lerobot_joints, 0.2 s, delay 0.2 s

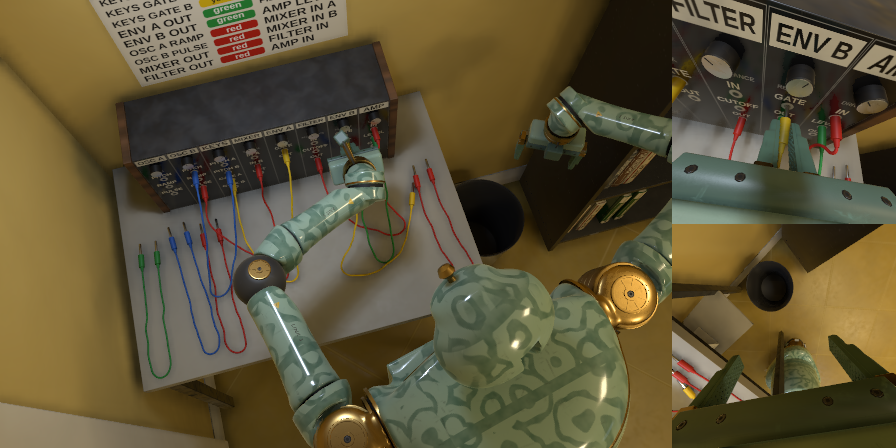R joints 108 77 -118 106 -118 86 -135, 414 -434 924, 0 -1 -100, -66 -75 1, 110. L joints 91 8 -103 82 54 -69 -77, 628 -44 973, 74 -19 -65, -23 -97 2, 12. Torso joints 337. Base. Camera 20 225 2227, 34 -12 -93, -46 -89 -6
{"right_j1.pos": 107.6, "right_j2.pos": 76.9, "right_j3.pos": -118.0, "right_j4.pos": 105.9, "right_j5.pos": -118.0, "right_j6.pos": 86.4, "right_j7.pos": -134.8, "right_grip.pos": 100, "left_j1.pos": 91.4, "left_j2.pos": 8.0, "left_j3.pos": -103.0, "left_j4.pos": 82.1, "left_j5.pos": 54.0, "left_j6.pos": -69.1, "left_j7.pos": -77.5, "left_grip.pos": 11, "t1.pos": 337.2, "forward.pos": 0.0, "left.pos": 0.0, "turn_left.pos": 0.0}

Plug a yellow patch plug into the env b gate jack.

{"right_j1.pos": 107.5, "right_j2.pos": 76.7, "right_j3.pos": -118.0, "right_j4.pos": 105.6, "right_j5.pos": -117.8, "right_j6.pos": 86.3, "right_j7.pos": -134.9, "right_grip.pos": 100, "left_j1.pos": 91.3, "left_j2.pos": 6.9, "left_j3.pos": -102.9, "left_j4.pos": 79.0, "left_j5.pos": 54.5, "left_j6.pos": -66.9, "left_j7.pos": -79.9, "left_grip.pos": 0, "t1.pos": 337.2, "forward.pos": -0.1, "left.pos": 0.0, "turn_left.pos": 0.0}
